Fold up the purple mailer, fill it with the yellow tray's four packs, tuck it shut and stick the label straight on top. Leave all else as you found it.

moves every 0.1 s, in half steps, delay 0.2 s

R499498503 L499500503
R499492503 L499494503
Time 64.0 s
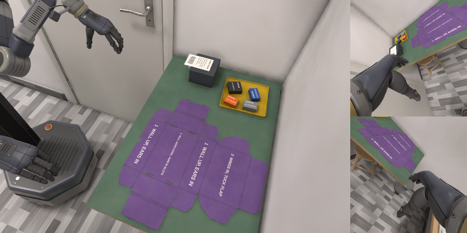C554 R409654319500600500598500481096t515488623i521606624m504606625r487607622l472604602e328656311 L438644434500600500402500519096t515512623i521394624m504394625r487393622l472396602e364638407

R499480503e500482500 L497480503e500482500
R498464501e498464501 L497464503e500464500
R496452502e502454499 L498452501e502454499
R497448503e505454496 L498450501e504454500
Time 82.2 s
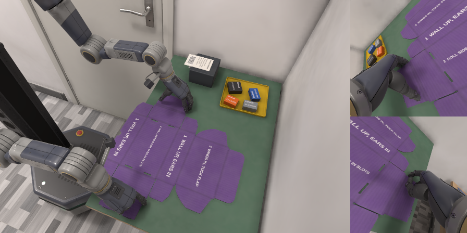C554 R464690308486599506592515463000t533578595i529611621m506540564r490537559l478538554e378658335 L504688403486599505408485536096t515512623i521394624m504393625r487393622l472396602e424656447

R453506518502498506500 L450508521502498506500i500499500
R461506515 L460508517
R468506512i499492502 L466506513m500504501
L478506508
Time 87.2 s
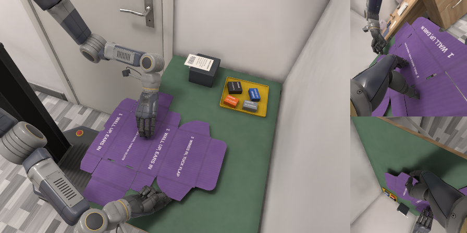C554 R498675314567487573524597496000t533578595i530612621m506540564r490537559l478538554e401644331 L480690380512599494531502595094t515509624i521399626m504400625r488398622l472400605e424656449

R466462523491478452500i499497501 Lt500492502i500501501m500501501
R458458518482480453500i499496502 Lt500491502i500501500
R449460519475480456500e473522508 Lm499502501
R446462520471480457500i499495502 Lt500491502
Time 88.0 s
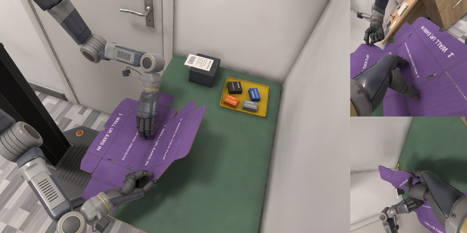C554 R479659325527475593580560493000t533578595i529611621m506540564r490537559l478538554e392652337 L480690380512599494531502595094t515508624i521399626m504400625r488398622l472400605e424656449

R431504528477494455500 Lt500496501
R443510524482498462500 Lt500497501
R485504506496498491500i500497500
R533494485510500520500
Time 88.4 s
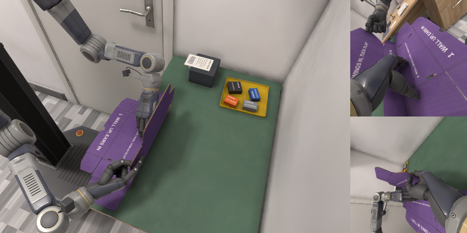C554 R463658331515488598596527488000t533578595i529609622m506540564r490537559l478538554e382658343 L480690380512599494531501595095t515509624i521399626m505400625r488398622l472400605e424656449

R562494472520502537500i500499500 Lt500495501i500501500
R570502463528504545500i500498501 Lt500493502i500502501m499501501
R567508456530506546500
R560516450529510544500i499498501 Lt500494502i500501501m499500501
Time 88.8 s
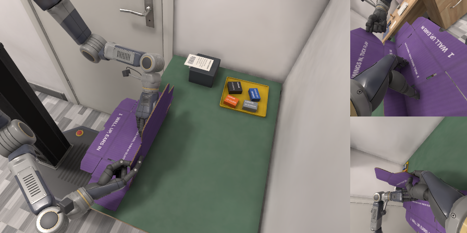C554 R467658329516485597593535490000t533578595i529608621m506540564r490537559l478538554e385656341 L480690380512599494531502595095t515509624i521399626m505400625r488398622l472400605e424656449

R545524443526512541500i499500500 Lt500495501
R525530435523512534500i500501500 Lt500495501
R493532436515510522500 Lt500491502i500502501m500501501
R470530443507506512500i501502500
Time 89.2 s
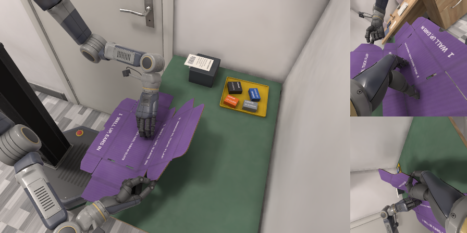C554 R480660317530471591576565496000t533578595i528607622m506540564r490537559l478538554e394648331 L480691380512599494531502595094t515508624i520399626m504400625r488398622l472400605e424656449

R475518467 Li500503501
R492506490i500501499
R501502502 Lt501491502i500503501
R503500501500500500500 Lt501492502i500502501
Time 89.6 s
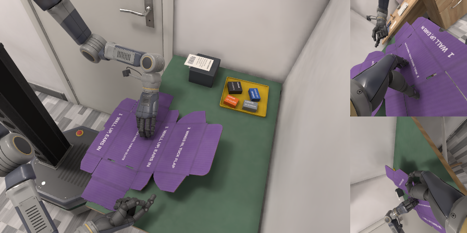C554 R477666306537467587568573498000t533578595i529610622m506540564r490537559l478538554e394645323 L480691380512599494531502595094t514508624i521399626m505400625r488398622l472400605e424656449

hold
Lt500493502
Li500501500
L498530505
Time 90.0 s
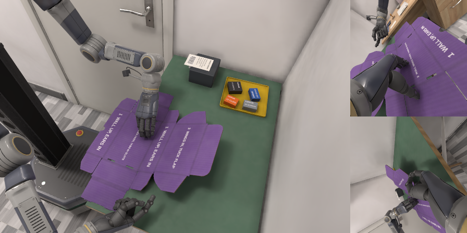C554 R477666305537467587568573498000t533578595i529610621m506540564r490537559l478538554e394645322 L480690380512599494531501595094t515509624i521400626m505400625r488398622l472400605e424656449

R503502503 Lt500491502i500501500
R505502502
hold
hold
Lt501491502
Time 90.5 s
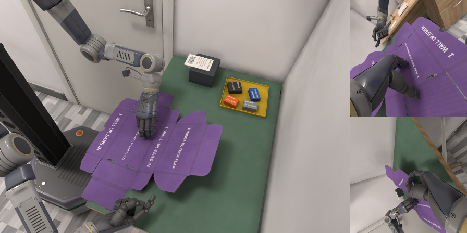C554 R477666306537467587568573498000t533578595i529610621m506540564r490537559l478538554e394645322 L480691380512599494531502595094t514509624i520401626m505400625r488398622l472400605e424656449

Lt501492502
R496508506493500511500
R484522515482502530500 Lt501493502i500499500
R475530524474502544500
R474532527473502547500 Lm499500501
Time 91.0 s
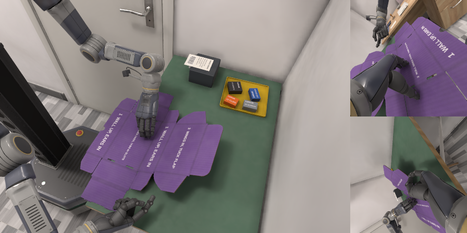C554 R476668306539473588563577495000t533578595i529610621m506540564r490537559l478538554e394645323 L480691380512599494531502595094t515509624i520401626m505400625r488398622l472400605e424656449

R482530530475502541500 Lt500491502i500502501
R491524540478502534500 Lm499501501
R499516548487502522500 Lt501491502
R503504548495500508500
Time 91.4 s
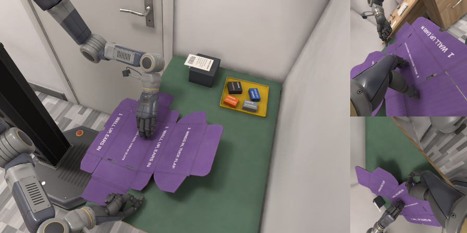C554 R471676313545505589535591477000t533578595i529610621m506540564r490537559l478538554e388652332 L480691380512599494531502595094t514508624i520399626m504400625r488398622l472400605e424656449

R498488539 Lt501493502i501502501
R483472530 Lt501494501i501501500m500501501
R474464529i500499501 Lt501495501m500500501
R478462538 Lt500492502i500501500m499501501
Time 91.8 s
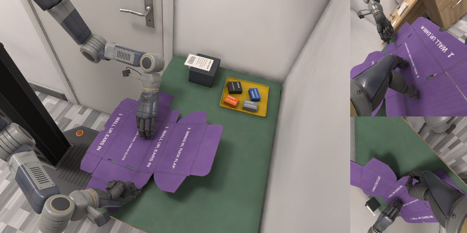C554 R470675322545512589529592473000t533578595i529610621m506540564r490537559l478538554e385656338 L480691380512599494531501595094t514508624i520399626m504400625r488398622l472400605e424656449

R489466549 Lt500492502
R501472555 Lt500493502i500499500m499500501
R513486557
R522500558i499497501 Li501500500
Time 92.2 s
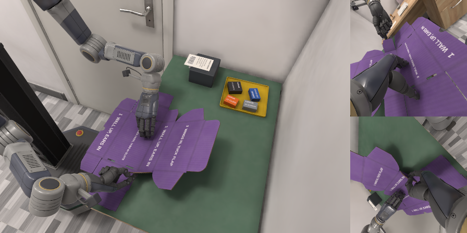C554 R466667331545512588529592473000t533578595i529611621m506540564r490537559l478538554e380659343 L480691380512599494531502595094t514509624i520401626m504400625r488398622l472400605e424656449

R528512551 Lt501492502m500501501
R533522541 Lt501491502i501502501
R522516524 Lt501492502
R501498504 Lt501493502
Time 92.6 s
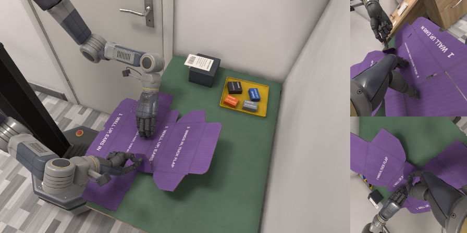C554 R471667342545512589529592473000t533578595i529609622m506540564r490537559l478538554e378660346 L480691380512599494531502595094t514508624i520399626m504400625r488398622l472400605e424656449

R480480480 Lt501492502
R461468453 Lt501491502
R453468432i500501500
R454474417 Li500502501
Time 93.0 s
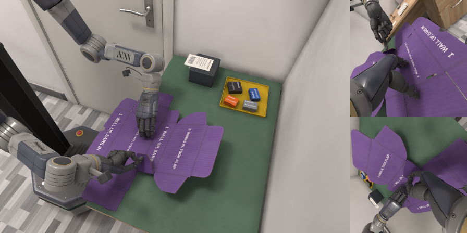C554 R469666341545512589529592473000t533578595i528608622m506540564r490537559l478538554e378660347 L480691380512599494531502595094t514508624i521400626m505400625r488398622l472400605e424656449

R454490430486494492500
R454512462464486477500i500501499
R451526489449480466500 Lt501492502
R450530497444478463500 Lt501493502i500501501m499501501
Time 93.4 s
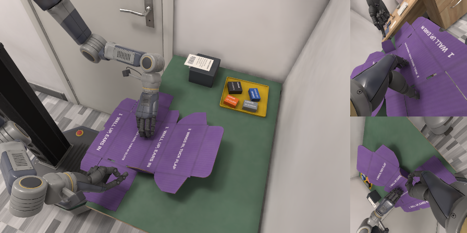C554 R458662326543517589534588467000t533578595i529609622m506540564r490537559l478538554e379659342 L480690380512599494531501595094t514508624i521399626m505400625r488398622l472400605e424656449

R450528497443478462500 Lt501494501
R449528496443478462500
R449530496443478462500 Lt501491502i500502501
R452530497443478462500 Lt501491502
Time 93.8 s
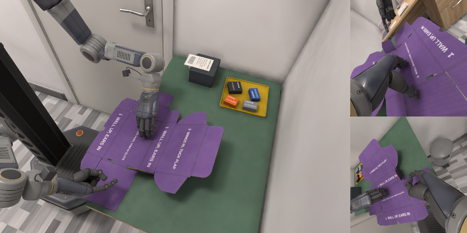C554 R447669324537542582563554444000t533578595i529610621m506540564r490537559l478538554e364663349 L480690380512599494531501595094t514509624i520400626m504400625r488398622l472400605e424656449

R454528498445476461500 Lt501493502i501501500
R458524501447474460500 Lt501495501i501501500
R462520501450472459500 Li501500500m500500501
R465518503452470456500 Lt501496501
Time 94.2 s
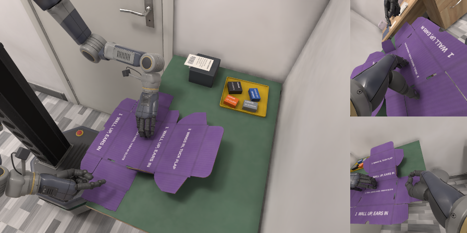C554 R436676323540563566582507443000t533578595i529610621m506540564r490537559l478538554e348663359 L480690380512599494531501595094t514509624i520399625m504400625r488398622l472400605e424656449

R467518504452468456500 Lt501497501
R469516503452468456500
R478512504464476467500
R492506501481488484500
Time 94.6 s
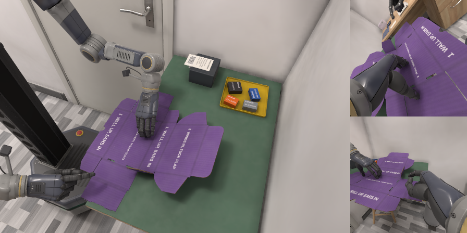C554 R428680323549571551587462469000t533578595i529610621m506540564r490537559l478538554e339661366 L480690380512599494531501595095t514509624i520399625m504400625r488398622l472400605e424656449

hold
R504502500
hold
R494504502490494491500 Lt501498501
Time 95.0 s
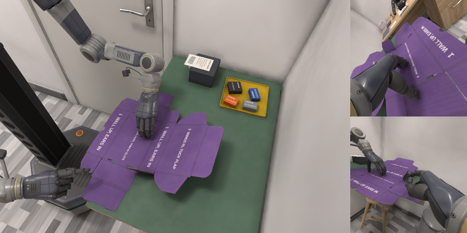C554 R426681323554571546584448482000t533578595i529610621m506540564r490537559l478538554e339661367 L480690380512599494531502595095t514509624i521399626m505400625r488398622l472400605e424656449

R482510503471480474500
R471520509457472460500
R467526519453470456500 Lt501497501
R469536544460480462500 Lt501496501
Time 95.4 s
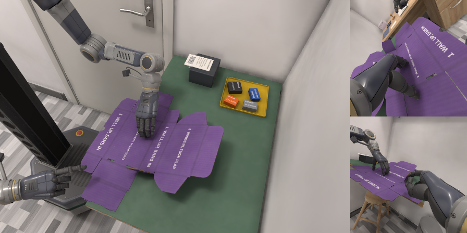C554 R423682323559570541577436498000t533578595i529610621m506540564r490537559l478538554e339661367 L480691380512599494531502595094t514509624i521399626m505400625r488398622l472400605e424656449

R476550577474498471500
R480560601487512482500
R485560608496518489500 Lt501496501
R495560600501516491500e457464544
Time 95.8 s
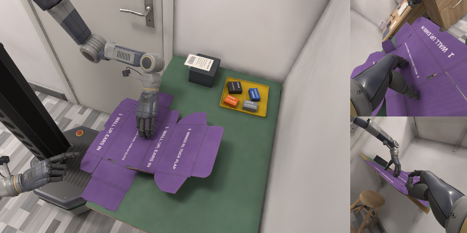C554 R417691336573562530558421522000t533578595i529610621m506540564r490537559l478538554e334659372 L480690380512599494531502595095t514509624i521399626m505400625r488398622l472400605e424656449

R507562581502512495500e480482520 Lt501497501
R515564563501506497500e499498503
R523564549500502500500e520510497
R533548532
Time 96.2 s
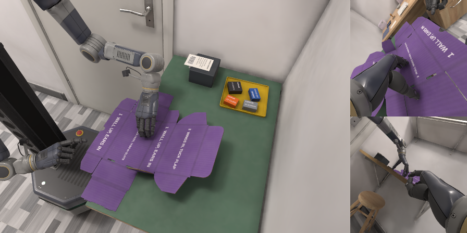C554 R416704356579557522555418515000t533578595i529610621m506540564r490537559l478538554e324651382 L480690380513599494531502595095t514509624i520398625m504400625r488398622l472400605e424656449

R544520514 Lt501497501
R546496502 Lt501496501
R537478501499498503500
R525462499498496505500
